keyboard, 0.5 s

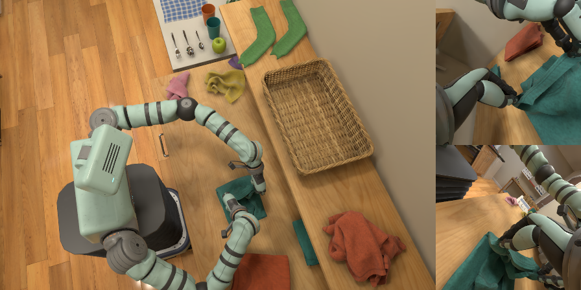R -6 1215 257, -8 98 20, -37 -21 90, 0, tips 13 32 105, 17 42 105, 7 43 106. L 114 1214 302, 2 100 -3, -45 3 89, 0, tips 13 -31 105, 18 -42 106, 5 -40 104. Base. Camera 2130, -3 93 38, 100 4 0

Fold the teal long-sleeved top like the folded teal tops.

R> d9 f23 s28 i3 j1 L> d11 f23 s26 i1
